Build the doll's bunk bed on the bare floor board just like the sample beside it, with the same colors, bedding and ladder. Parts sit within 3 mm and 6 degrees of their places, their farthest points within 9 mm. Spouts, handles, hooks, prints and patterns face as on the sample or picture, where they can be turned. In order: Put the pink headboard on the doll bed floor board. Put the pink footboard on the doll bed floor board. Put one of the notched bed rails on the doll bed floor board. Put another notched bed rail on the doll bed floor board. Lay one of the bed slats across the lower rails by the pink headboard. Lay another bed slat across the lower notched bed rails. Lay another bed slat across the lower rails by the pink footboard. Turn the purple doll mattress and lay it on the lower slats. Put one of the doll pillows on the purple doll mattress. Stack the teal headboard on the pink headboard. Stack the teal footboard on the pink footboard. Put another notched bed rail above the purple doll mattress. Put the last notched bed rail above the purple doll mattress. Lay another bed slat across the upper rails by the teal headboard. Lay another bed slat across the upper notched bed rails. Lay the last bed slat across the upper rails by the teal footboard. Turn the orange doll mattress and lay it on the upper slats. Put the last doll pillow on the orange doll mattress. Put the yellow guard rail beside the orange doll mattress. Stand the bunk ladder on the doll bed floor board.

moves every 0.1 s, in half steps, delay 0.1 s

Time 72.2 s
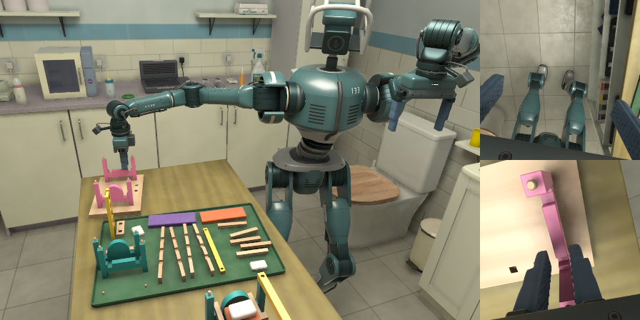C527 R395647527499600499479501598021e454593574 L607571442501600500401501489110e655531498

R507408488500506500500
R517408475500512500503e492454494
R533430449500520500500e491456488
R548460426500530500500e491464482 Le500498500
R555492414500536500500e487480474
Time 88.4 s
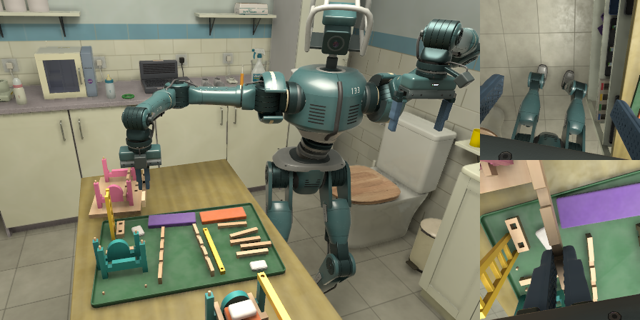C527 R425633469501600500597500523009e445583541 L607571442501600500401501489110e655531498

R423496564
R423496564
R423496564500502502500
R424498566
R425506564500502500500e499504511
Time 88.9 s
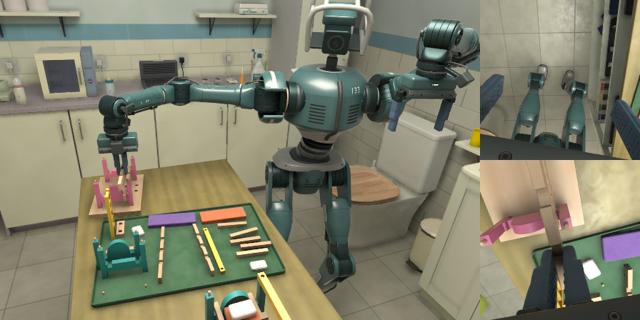C527 R406632485500600500598500522009e446583549 L607571442501600500401501489110e655531498

R428516559e499506502
R437530553e500504498
R450548541e499504494
R467554527
R483546513
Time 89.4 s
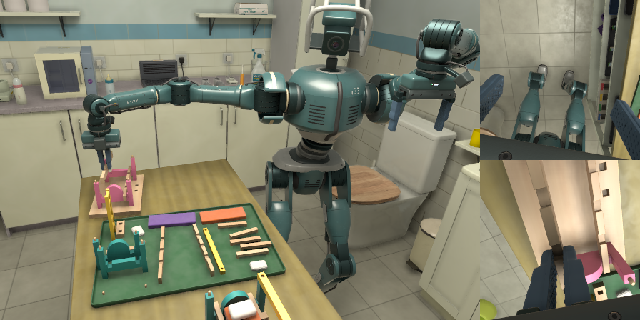C527 R388641499500600500598500521009e446585548 L607571443501600500401501489110e655532498

R495534503
R500524500
R500514500
hold
hold
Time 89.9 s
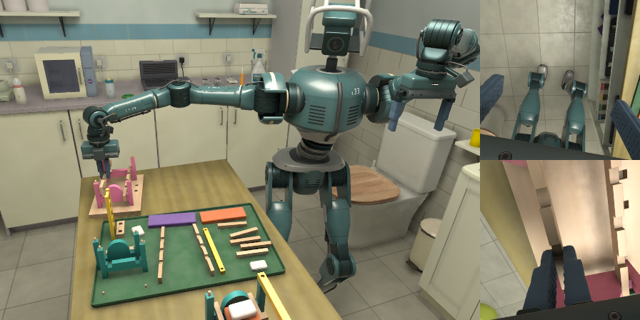C527 R387648501500600500598500521009e446585547 L607571442501600500401501489110e655532498

hold
R501508498500502500500
R500516498
R500516498
R500514500502500500500
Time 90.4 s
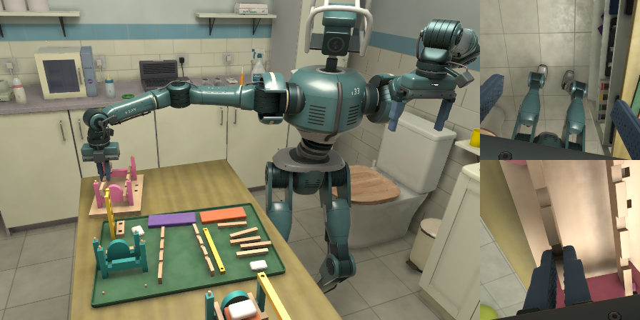C527 R387651500500600500598500520009e446585546 L607571442501600500401501489110e655532498

R500514500
R500516500
R500518500
R500516502
R500514500
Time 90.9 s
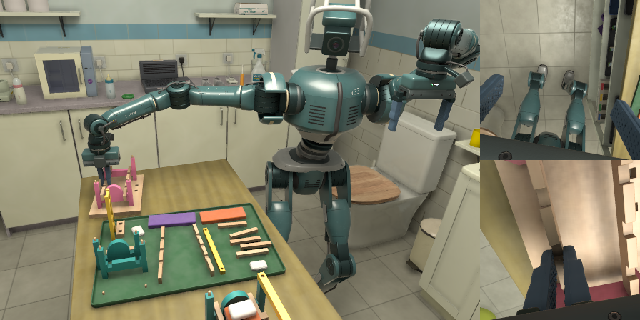C527 R387655500500600502598500520009e446585544 L607571442501600500401501489110e655532498

R500516500
hold
R500516500
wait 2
R500506500
R500496500
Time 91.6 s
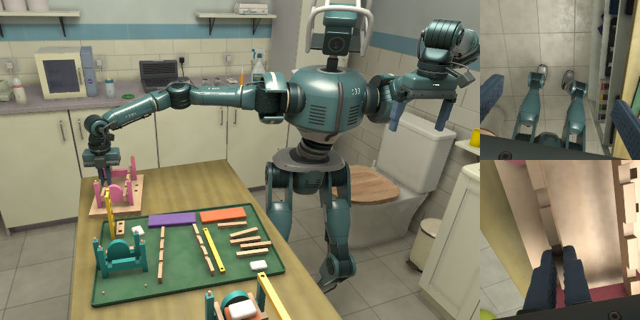C527 R387655500499600502598500520009e446585544 L607571443501600500401501489110e655532498

R501494496
R502494493
hold
R500502498
R500504500
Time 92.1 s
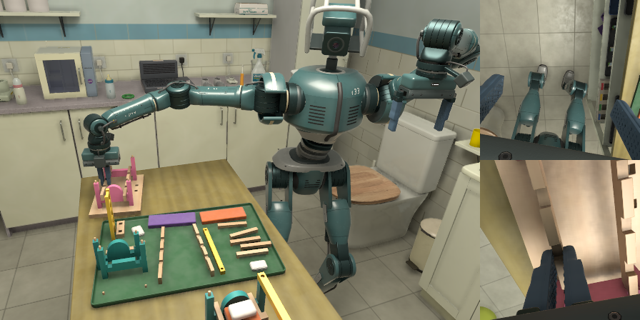C527 R387654499500600501598500520009e446585544 L607571442501600500401501489110e655532498

R500508500
R500512500
R500516500
R499516502
R499516504
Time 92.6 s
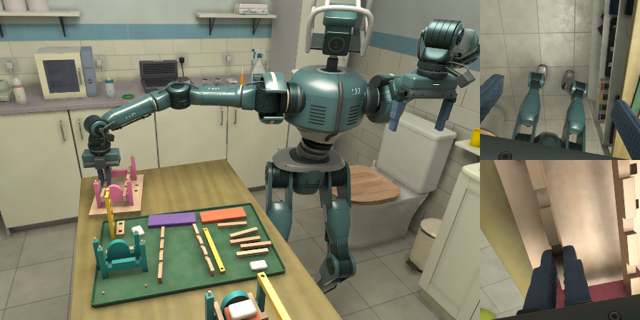C527 R387655499499600502598500520009e445585543 L607571443500600500401500489110e655532498

R500516506
hold
R498516507
hold
hold
R500506506
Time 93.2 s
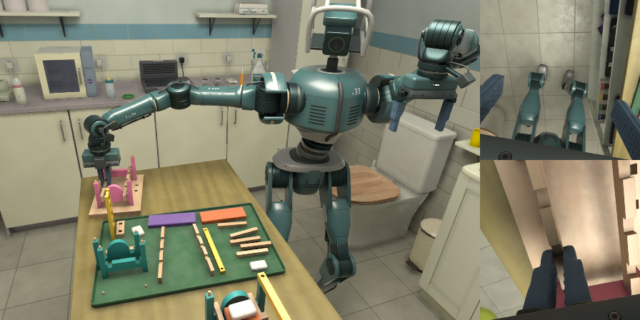C527 R387655499499600501598500520009e446585543 L607571442500600500401500489110e655532498

R498496507
R498494509
R500494508
hold
R500502502
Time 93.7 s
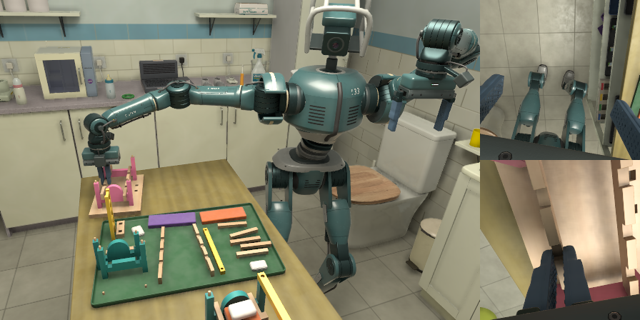C527 R387654501500600500598500520009e446585546 L607571442501600500401501489110e655532498

R500506500e500508500 Le500498500
R500508500
R500510500
R500514500
R500510500
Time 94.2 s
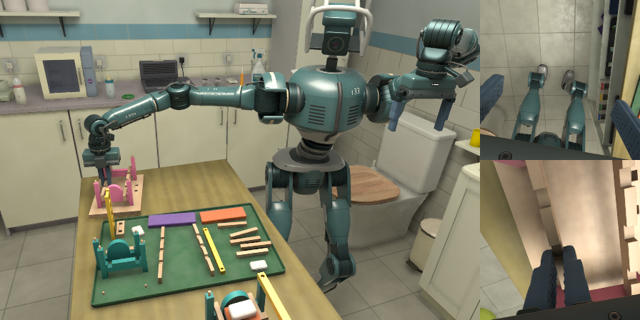C527 R387656501500600501598500520009e446586545 L607571442501600500401501489110e655531498

R501504498
R501502496
R501502496
hold
hold
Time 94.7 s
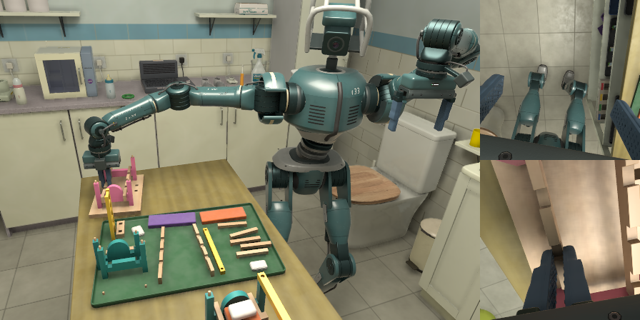C527 R387657501500600501598500520009e446586544 L607571443501600500401501489110e655531498

R501502498498500499510
R501502498498500499508
hold
hold
R500494500
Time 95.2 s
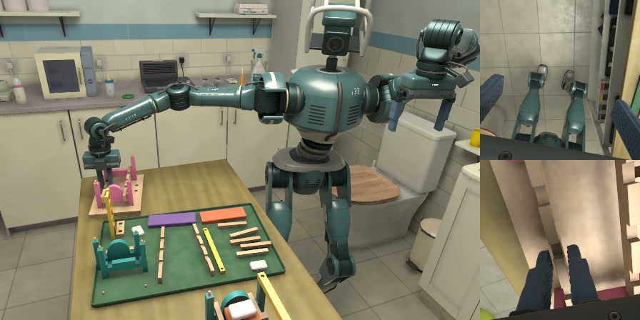C527 R387657500501600500598499520017e446586544 L607571442501600500401501489110e655531498

R500482500
R500468502
R504452501500498500500
R529450499500490500503
R564458499500478500500e509498562
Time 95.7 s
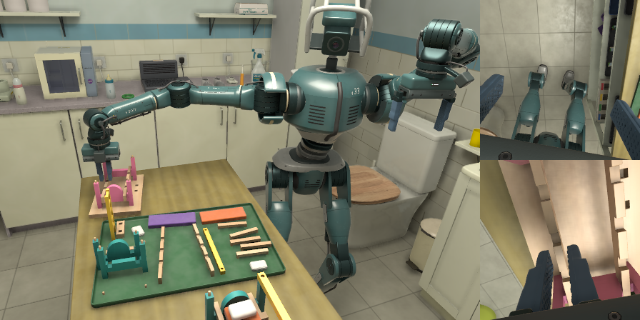C527 R390647500500600500597500523018e446585549 L607571442501600500401501489110e655531498

R589474501500468500503e514500575
R603494499500462500500e517500570
R608508496500460500503e515504554
R607512490500460498500e515504544
R608514486500460498500e512502532
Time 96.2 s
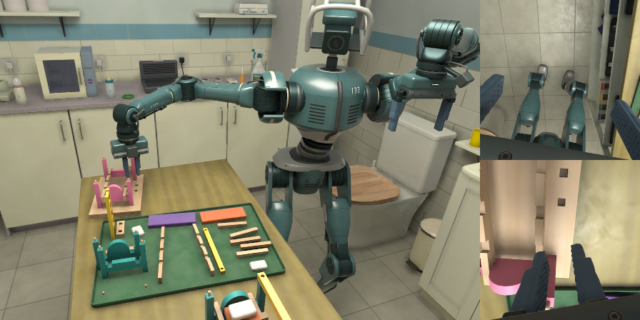C527 R420645499499600500581501558024e450585567 L607571442501600500401501489110e655531498

R609514483501460498500e506498517
R608514479501458498505e502496508
R607512473500458498500e499500496
R606512470499458496503e494500485
R605514466500458498500e490502467
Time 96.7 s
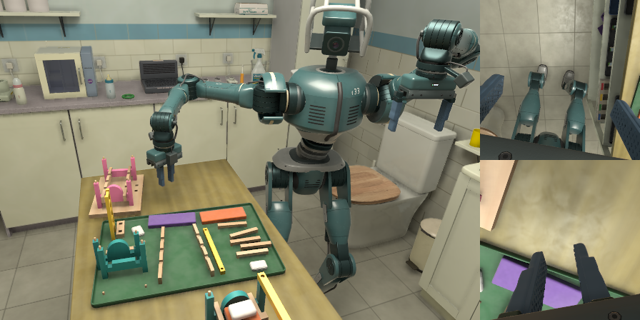C527 R450649492500600500552500585032e451585568 L607571443501600500401501489110e655531498

R601514460500458498500
R600512456500458498500
R600512455501460498505
R597510451500460498500
R594510446500460498500
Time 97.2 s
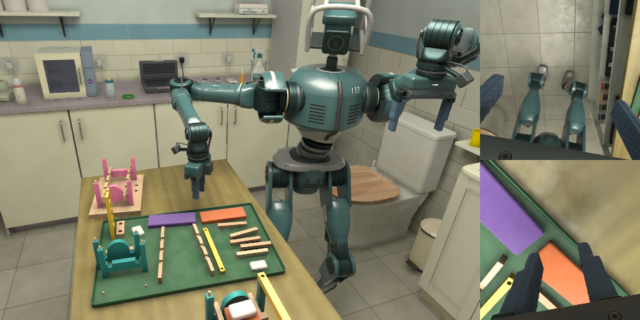C527 R475652481501600500519500598037e446584549 L607571442501600500401501489110e655531498

R591510444500460500500
R585510446500464500504
R576508450500468498500
R556506461500474498500
R537504476500484500500
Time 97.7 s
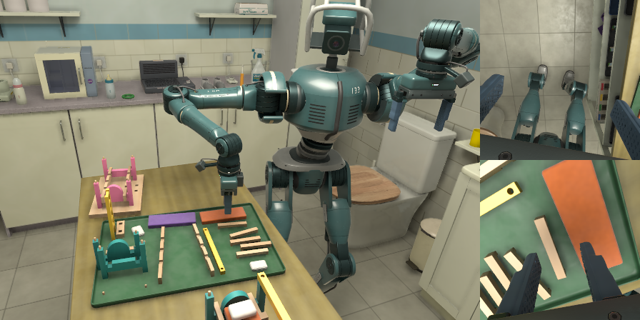C527 R497654468501600501486499599041e447585522 L607571442501600500401501489110e655531498

R519502487498492500500
R507502494
hold
hold
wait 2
R498510500500500500495
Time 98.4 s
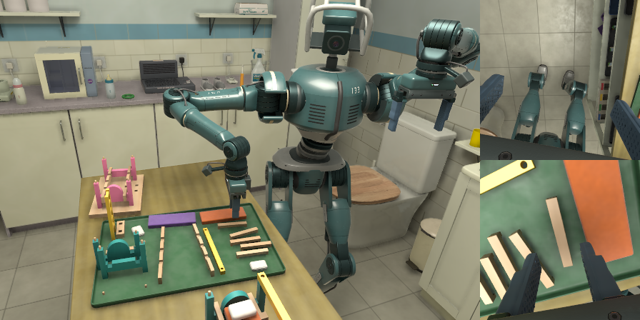C527 R500655466501600500482500598041e448585519 L607571442501600500401501489110e655531498

R499520502500500500485
R500530502
R500536500501500498495
R500540500
R500540502500498500500
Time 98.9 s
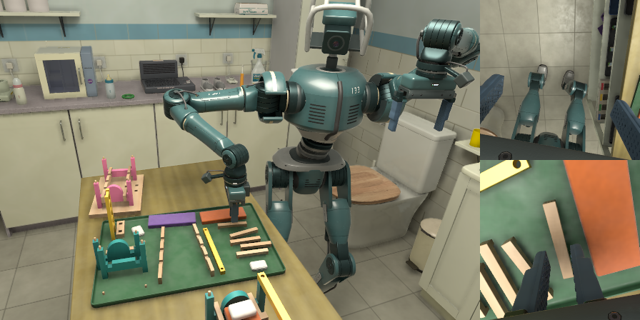C527 R500663467502600501482499598023e449586518 L607571442501600500401501489110e655531498

R500530500
R500522500
R500512500
hold
hold
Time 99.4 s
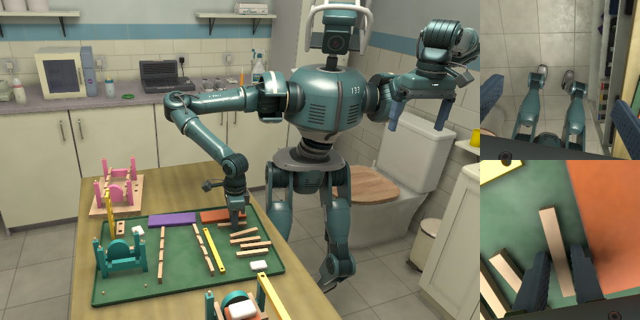C527 R500668467502600501482499598023e449587516 L607571442501600500401501489110e655531498

R500500500500500500494
hold
R500500500500500500494
hold
R500500500500500500496
hold
R500498500500500500496
R500488500500500500504
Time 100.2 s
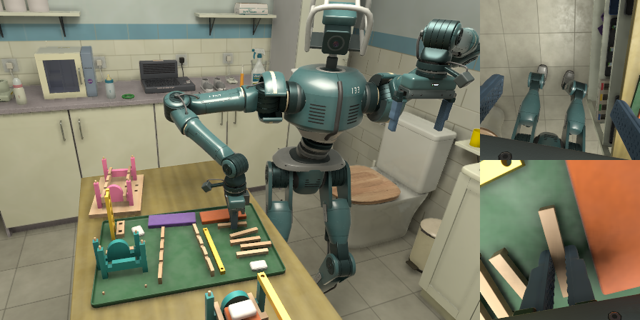C527 R500668467502600501482499598013e449587516 L607571442501600500401501489110e655531498

R496476501
R483460504
R466448511
R440446517
R419452522
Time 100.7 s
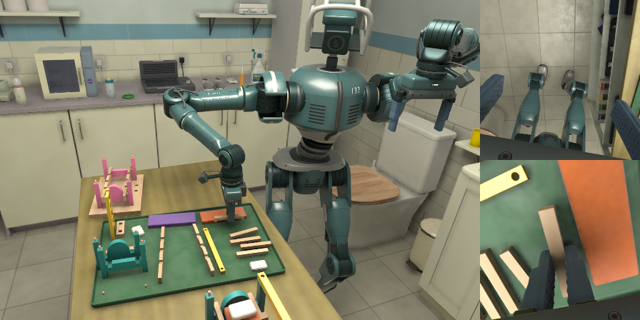C527 R494658468502600501481500598012e446585527 L607571442501600500401501489110e655531498

R410460527e493500586 Le500500500
R406464528
R405468526
R404470528
R404468528
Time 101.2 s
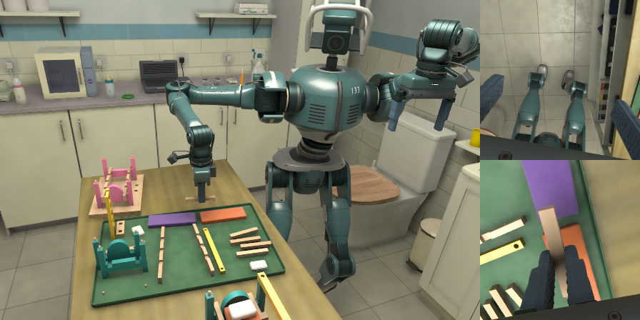C527 R468648475502600500481500598012e446584548 L607571442501600500401501489110e655531498

R405468526e507506546
R405468526e506508533
R405468526e505504530
R406468528e504502517
R406468528
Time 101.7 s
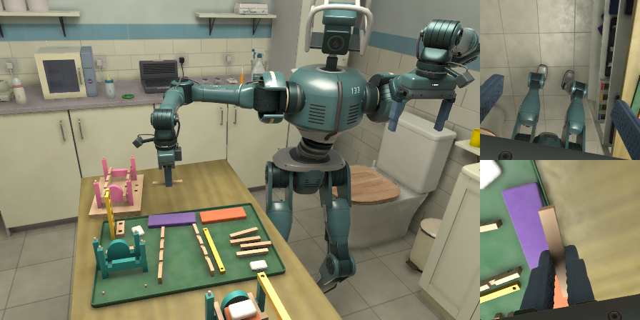C527 R441639482501600500481500598012e448586557 L607571442501600500401501489110e655531498

R405468526
R405468526500498502500
R405474526e497498486
R407484525e496500483
R413504524e495498479
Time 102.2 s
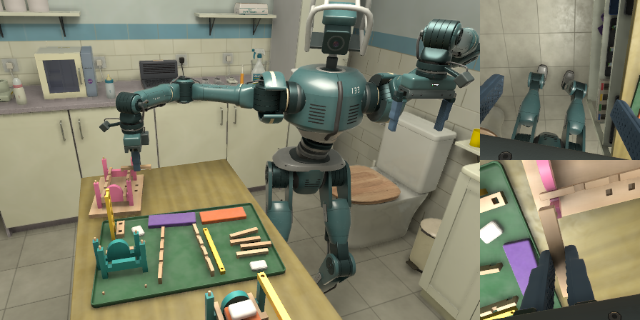C527 R412630490501600500480500598012e447585556 L607571442501600500401501489110e655531498

R422526519e497500478
R442552514e498504484
R465568509
R484562502
R496548499
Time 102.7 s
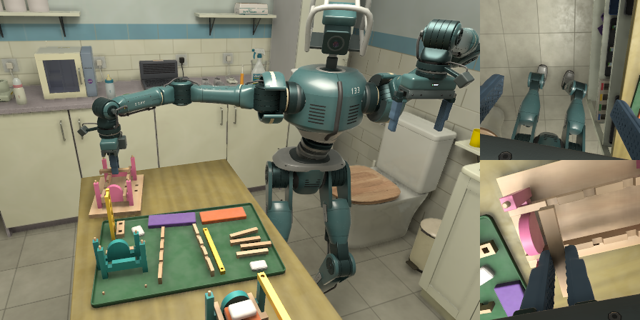C527 R399642494500600500481500598012e446585551 L607571442501600500401501489110e655531498

R500532500498500500500
R500520500
hold
hold
hold
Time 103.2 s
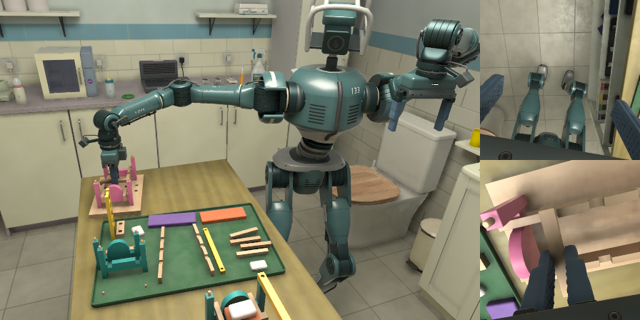C527 R398648494500600499480501598012e446585551 L607571442501600500401501489110e655531498

R500506500500498500500
R500514500
R500516500501498498500
R500514500
R500512500
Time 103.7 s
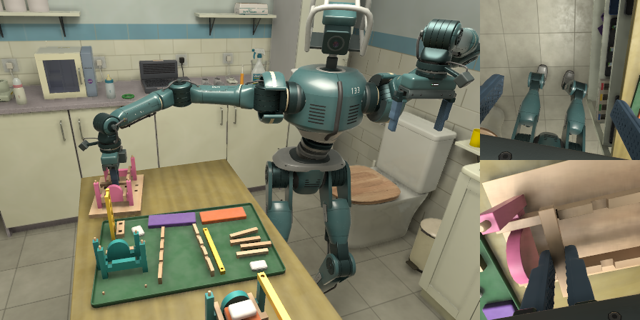C527 R398652494501600500479500598012e446586550 L607571442501600500401501489110e655531498

R502512500
R502512500
R500514500
R500512500
R500510500
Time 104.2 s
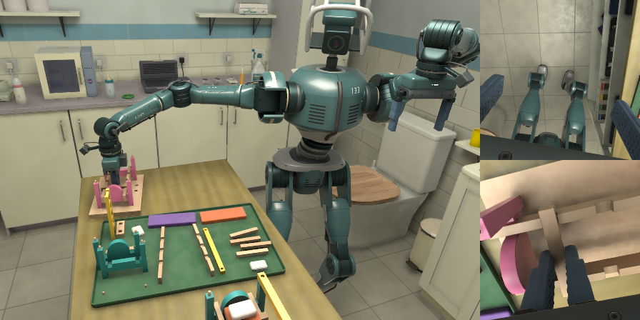C527 R399655494501600500479500598012e446586550 L607571442501600500401501489110e655531498

hold
hold
hold
R500502500500500500510
R500502500500500500508
hold
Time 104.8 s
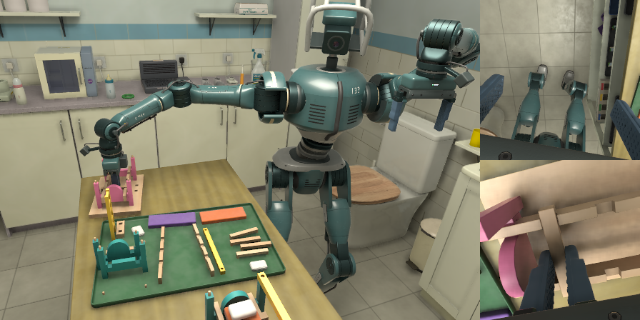C527 R399656494500600500479500598020e446586550 L607571442501600500401501489110e655531498

R500500500
R500494500
R500484500
R500470500e501504506
R500452500
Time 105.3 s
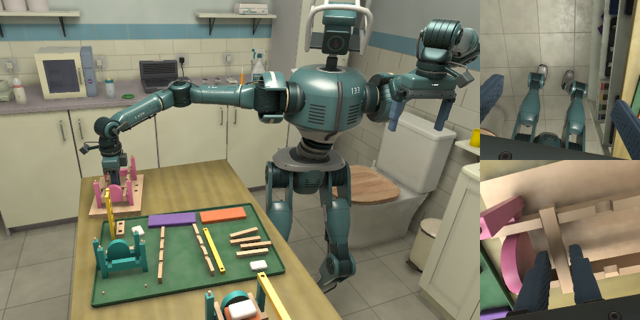C527 R399651494501600500479500598020e446586550 L607571442501600500401501489110e655531498

R508436498500498500500
R521422493
R546426485500498500503
R570448476500496500500e502500516
R587474470500494500500e504508517
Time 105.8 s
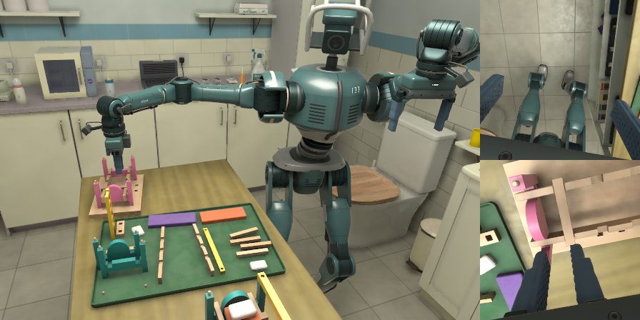C527 R408634490500600500477500597023e447584555 L607571442501600500401501489110e655531498

R595498466500494500500
R597514468502494500504
R597522468501494498500
R599524465500494498500e498502492
R597526466500494498500e498506482
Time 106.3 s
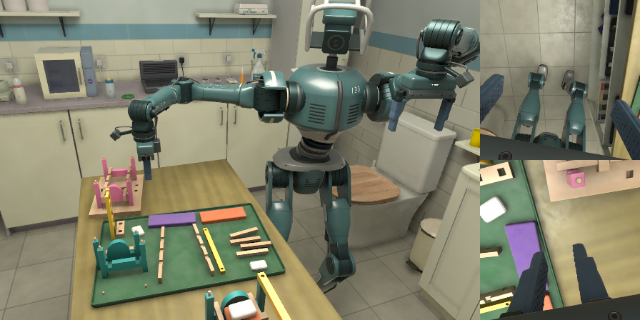C527 R435637481500600500471500596027e447585555 L607571442501600500401501489110e655531498

R595524466500494498504e495502479
R595522466500494500500e495496470
R597524468500494500500e495498462
R597522466500492498500e495498454
R595522466500492498504
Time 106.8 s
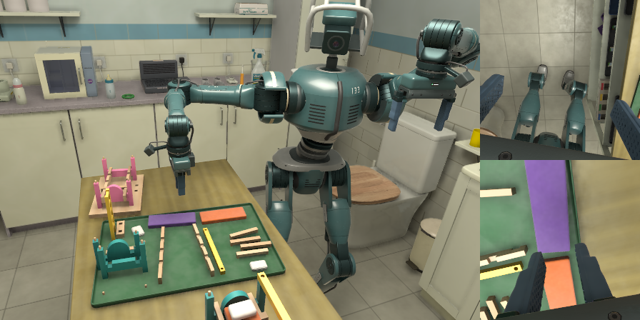C527 R462644472501600500465500594031e446585545 L607571442501600500401501489110e655531498

R595522466500494500500
R595522466500494500500
R595524468500494498500
R597524468498494499505
R595522466498494500500
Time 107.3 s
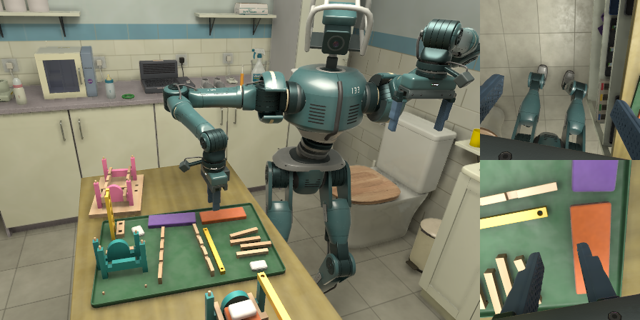C527 R489650464501600500460500592040e447584525 L607571442501600500401501489110e655531498

R589520468500494500500
R576518475500496498500
R559514481500496498500e521500443
R538508486e517496461
R520504491
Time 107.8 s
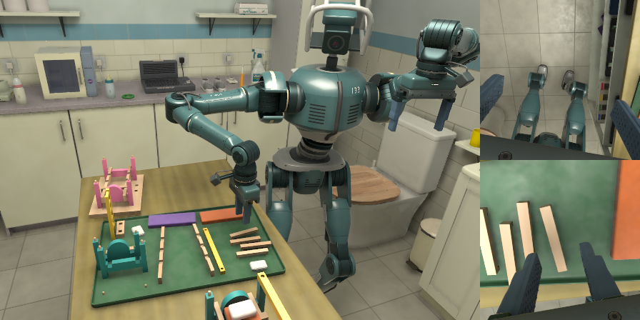C527 R508654457501600501456500590040e453585507 L607571442501600500401501489110e655531498

hold
hold
hold
hold
R500510500500498500496
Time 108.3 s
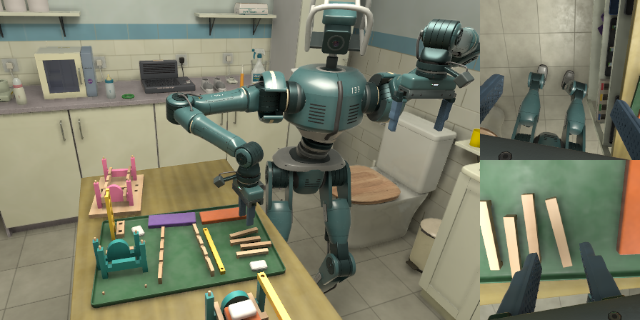C527 R509655457501600501456500590040e453585506 L607571442501600500401501489110e655531498

R500520500
R500530500500500500494
R500536500
R498540500498500500494
R500540500
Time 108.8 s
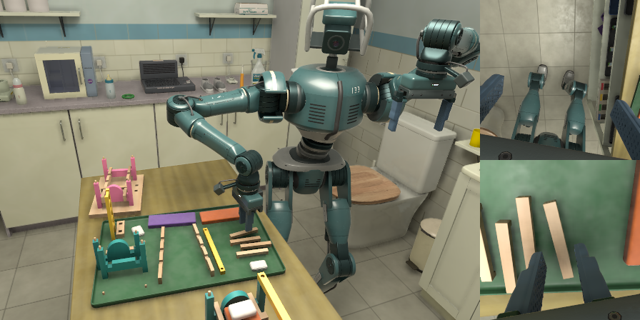C527 R509663457501600500456500590024e454587504 L607571442501600500401501489110e655531498

R500532502500500500500
R500522502
R500510500
hold
R500500500500500500497
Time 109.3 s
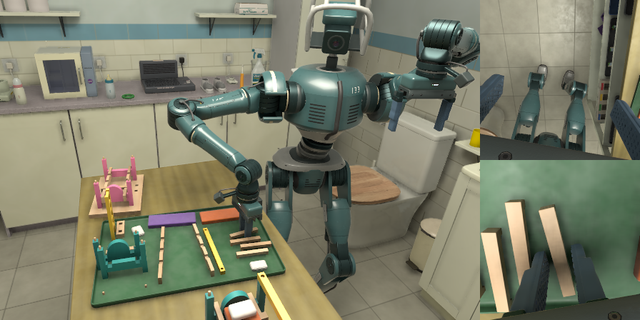C527 R509668457501600500456500590024e454589503 L607571442501600500401501489110e655531498

R500500500500500500497
hold
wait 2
R500500500500500500494
hold
R500500500500500500494
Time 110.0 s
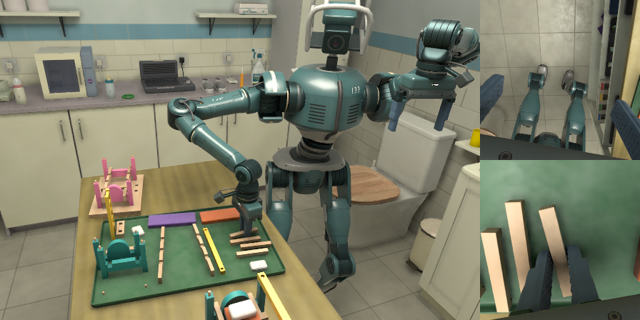C527 R509668457501600500456500590015e454589503 L607571442501600500401501489110e655531498

hold
hold
hold
R500494500500500500496
R498482500
R489466505
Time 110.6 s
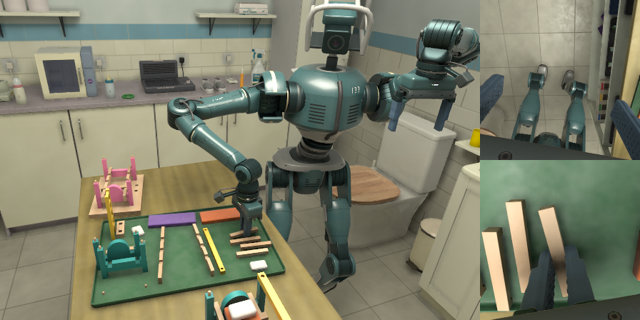C527 R509667457501600500456500590013e454588504 L607571442501600500401501489110e655531498

R472452511500502500500
R450448521500504500500
R426452533500504500500
R411458541500504500500
R407466542502506501500
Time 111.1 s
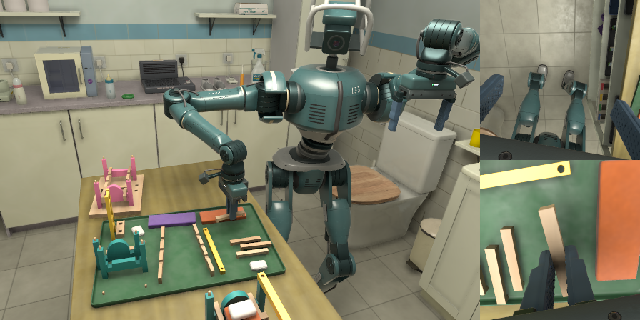C527 R493654464502600499458501591013e447584523 L607571442501600500401501489110e655531498

R405470540502506501500
R403472541500506500500e495502594
R405472542500506500500e499508587 Le498504500
R406470544502506501500e505506577
R405470542500506502500e508502566
